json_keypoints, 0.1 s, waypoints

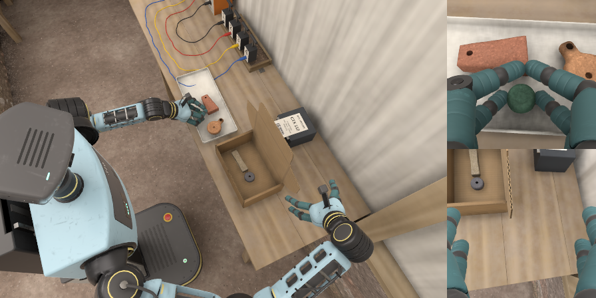R 600 -218 249, 17 64 -75, 99 -12 12, 112, tips 19 -66 131, 19 66 131, -19 66 131, -19 -66 131. L 465 297 40, 78 -1 -62, -1 -100 0, 0, tips 19 10 127, 19 -5 125, -19 -21 130, -19 21 130. Base. Camera 283 -329 1101, 16 38 -91, 90 -43 -1
{"right": {"points": [579.0, -295.4, 338.0, 534.7, -210.3, 240.4, 664.5, -225.9, 256.8], "thumb": [18.6, -65.9, 131.2], "index": [18.6, 65.7, 131.2], "middle": [-18.6, 65.7, 131.2], "ring": [-18.6, -65.7, 131.2]}, "left": {"points": [370.6, 298.2, 114.5, 464.6, 287.3, 40.1, 464.7, 307.3, 40.0], "thumb": [18.6, 10.3, 126.9], "index": [18.6, -4.6, 125.1], "middle": [-18.6, -21.0, 130.3], "ring": [-18.6, 20.9, 130.2]}, "base": [0.0, 0.0, 0.000]}

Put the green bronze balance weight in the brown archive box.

{"right": {"points": [578.9, -295.3, 337.8, 534.7, -210.2, 240.1, 664.4, -225.9, 256.5]}, "left": {"points": [371.1, 293.3, 146.3, 465.6, 282.1, 72.5, 465.9, 302.4, 72.6], "thumb": [18.6, 10.0, 126.7], "index": [18.6, -4.3, 124.8], "middle": [-18.6, -3.8, 123.9], "ring": [-18.6, 3.6, 123.9]}, "base": [0.2, -0.5, 0.000]}
